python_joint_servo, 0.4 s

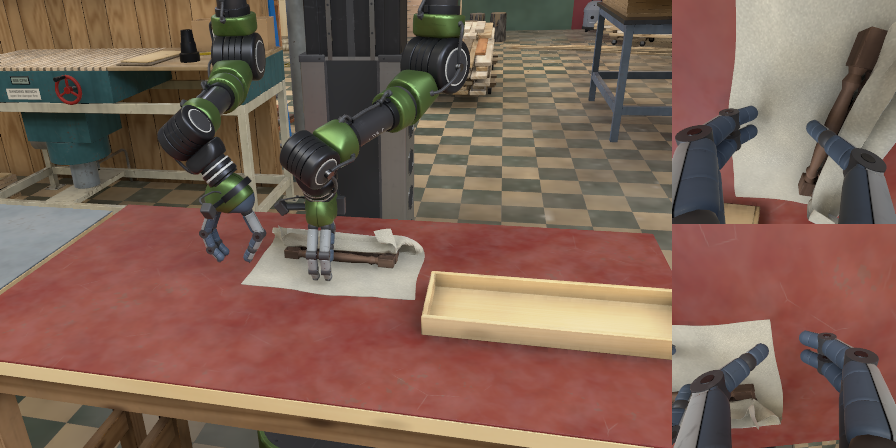R joints -7 -13 97 38 -81 91, 365 -121 53, 0 -3 -100, 2 -100 3, 34, tips 0 -26 146, 12 25 146, -12 25 146. L joints -29 -2 81 23 -112 38, 324 40 27, 1 0 -100, -99 -11 -1, 53, tips 0 34 146, 12 -37 146, -12 -37 146. Torso joints 804. Base. Camera 1288 367 559, -87 -27 -41, -28 96 -5
right.servo_j([-0.127, -0.234, 1.698, 0.670, -1.418, 1.588])
right.gripper.move(0.034)
right.move_thumb(0.000, -0.026, 0.146)
right.move_index(0.012, 0.025, 0.146)
right.move_middle(-0.012, 0.025, 0.146)
left.servo_j([-0.506, -0.030, 1.417, 0.407, -1.950, 0.657])
left.gripper.move(0.053)
left.move_thumb(0.000, 0.034, 0.146)
left.move_index(0.012, -0.037, 0.146)
left.move_middle(-0.012, -0.037, 0.146)
torso.move(0.804)
base.move(0.000, 0.000, 0.000)

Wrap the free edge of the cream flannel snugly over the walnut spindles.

right.servo_j([-0.127, -0.232, 1.697, 0.670, -1.418, 1.588])
right.move_middle(-0.012, 0.026, 0.146)
left.servo_j([-0.504, -0.061, 1.532, 0.418, -1.953, 0.756])
left.gripper.move(0.048)
left.move_thumb(0.000, 0.033, 0.146)
left.move_index(0.012, -0.033, 0.146)
left.move_middle(-0.012, -0.032, 0.146)
